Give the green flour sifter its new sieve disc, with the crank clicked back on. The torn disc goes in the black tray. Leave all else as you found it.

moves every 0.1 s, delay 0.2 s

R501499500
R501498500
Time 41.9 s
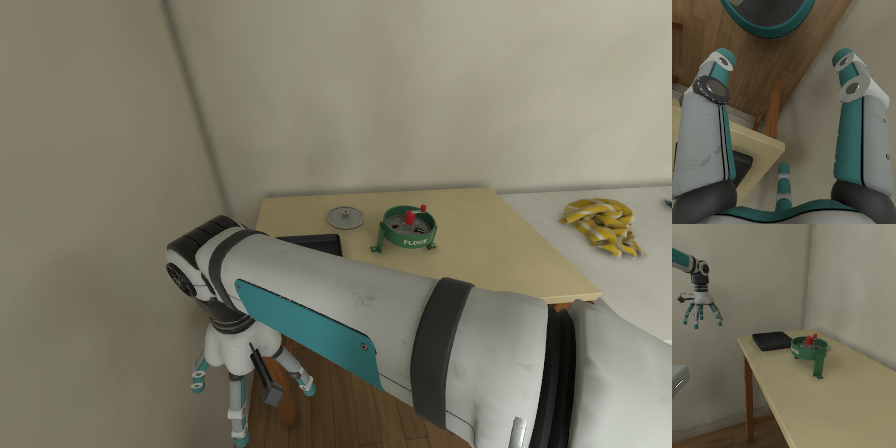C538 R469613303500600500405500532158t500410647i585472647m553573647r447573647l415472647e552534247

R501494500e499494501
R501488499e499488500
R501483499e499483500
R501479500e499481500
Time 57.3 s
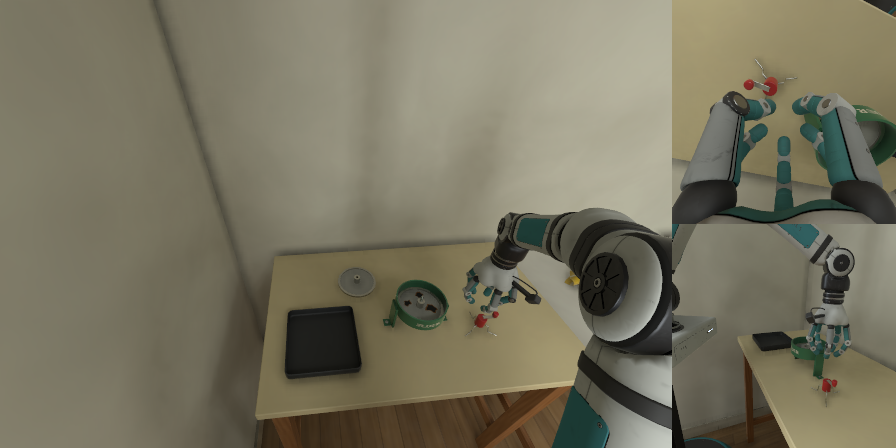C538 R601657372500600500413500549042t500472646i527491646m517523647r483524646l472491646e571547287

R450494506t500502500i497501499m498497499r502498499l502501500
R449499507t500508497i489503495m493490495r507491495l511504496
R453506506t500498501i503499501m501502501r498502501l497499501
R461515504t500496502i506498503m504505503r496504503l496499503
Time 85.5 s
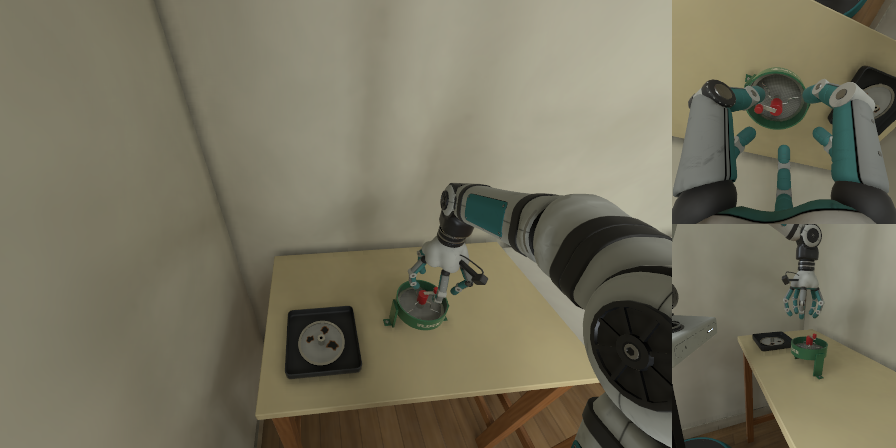C538 R564636365500600501413500549083t500450646i547485646m529540647r471540647l454485647e556538269

R500498492t500489500i511496500m507510500r493510500l489497500
Rt500492500m505507500l492498500
hold
R501499498l498499500
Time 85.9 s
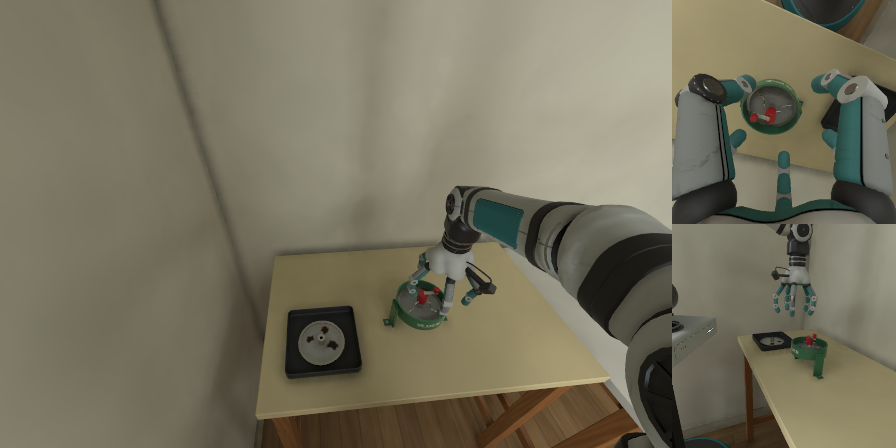C538 R563633358500600500413500549115t500435647i562480647m539553647r462553647l439480647e556536263

hold
hold
hold
hold
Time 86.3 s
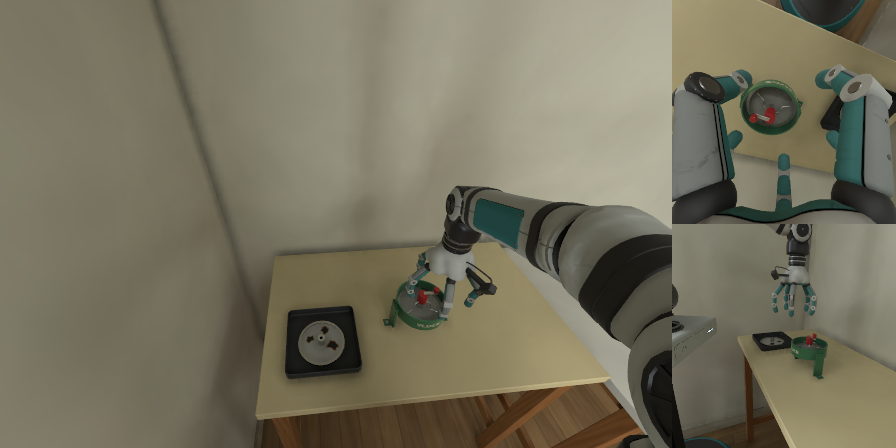C538 R563633358500600500413500549120t500432646i564479647m540555647r460555647l436479647e556536262

hold
hold
hold
hold
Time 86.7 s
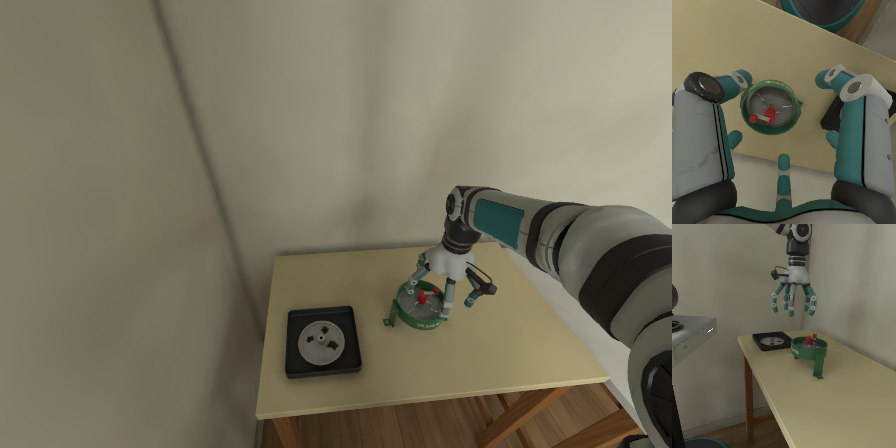C538 R563633358500600500413500549120t500432646i564479647m540555647r460555647l436479647e556536262

done
